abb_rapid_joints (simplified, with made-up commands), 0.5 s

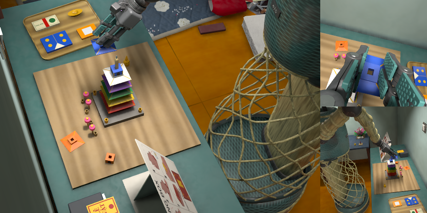R joints 127 25 28 129 30 47 127, 701 -122 346, 68 9 -73, 12 -99 -1, 29. Torso joints 823. Camera 821 884 1478, -18 -52 -83, -97 22 7
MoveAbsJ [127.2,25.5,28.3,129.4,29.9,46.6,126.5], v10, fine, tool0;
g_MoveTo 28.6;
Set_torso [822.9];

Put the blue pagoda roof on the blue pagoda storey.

MoveAbsJ [126.9,21.8,32.0,132.8,31.0,50.0,128.7], v150, fine, tool0;
g_MoveTo 26.9;
Set_torso [823.8];
